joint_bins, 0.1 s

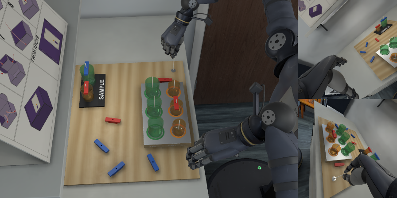R joints 40 103 -52 111 123 -48 -48, 403 -430 115, 0 0 -100, 71 71 0, 0, tips 15 40 125, 16 55 126, 6 44 73, -10 40 65, -22 39 59. L joints 116 49 -70 129 -88 100 -104, 395 143 344, 0 0 -100, -100 9 0, 96, tips 15 12 123, 21 -106 124, 4 -106 125, -13 -107 122, -28 -104 102. Torso joints 688. Camera 595 517 1140, -5 -58 -81, -100 10 0

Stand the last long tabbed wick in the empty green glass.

129 129 131 128 129 124 130 0 128 128 128 128 128 128 128 128 128 128 128 128 128 128 128 128 128 128 128 128 128 128 255 128 128 128 128 128 128 128 128 128 128 128 128 128 128 128 128
